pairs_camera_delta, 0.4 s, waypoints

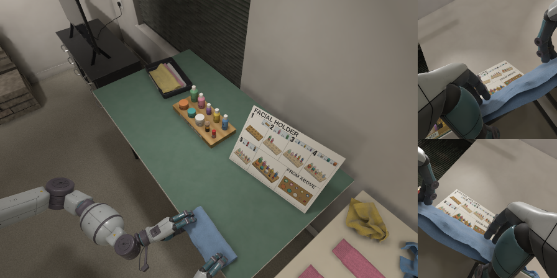R 30 483 957, 58 -18 79, 35 -83 -44, 57, tips 22 19 153, 30 96 154, 6 97 155. L -89 360 1057, 75 0 66, -46 71 53, 58, tips 21 -18 153, 30 -97 154, 6 -97 155. Base. Camera 1054, -1 -60 -80

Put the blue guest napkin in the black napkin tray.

R: position x=-4 y=+1 z=-3 grip=-15 thumb thumb_x=+0 thumb_y=+7 thumb_z=+0 index index_x=+0 index_y=-8 index_z=+0 middle middle_x=+0 middle_y=-9 middle_z=+0 | L: position x=-4 y=+0 z=-5 rotation rx=+0.0 ry=+0.0 rz=-0.1 grip=-14 thumb thumb_x=+0 thumb_y=-6 thumb_z=+0 index index_x=+0 index_y=+7 index_z=+0 middle middle_x=+0 middle_y=+8 middle_z=+0 | base forward=+0 left=+0 turn_left=+0.0
